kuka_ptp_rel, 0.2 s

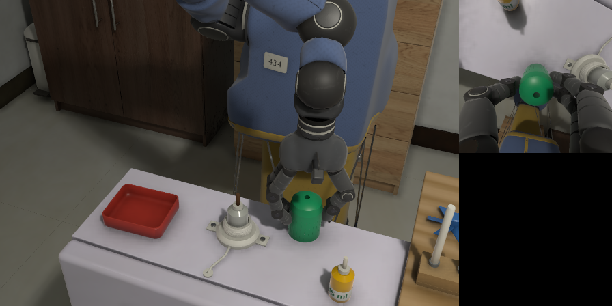R joints 136 3 -116 104 -57 40 -94, 638 158 972, 0 0 -100, 27 -96 0, 50, tips 0 -37 176, 15 35 178, -15 35 178. Torso joints 468. Camera 1391 299 1671, -75 -29 -60, -36 93 0

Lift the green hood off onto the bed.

GRIP(36.8)
SET_thumb({thumb_x 0.0, thumb_y -23.0, thumb_z 6.4})
SET_index({index_x 0.0, index_y 18.9, index_z 5.1})
SET_middle({middle_x 0.0, middle_y 19.0, middle_z 4.8})
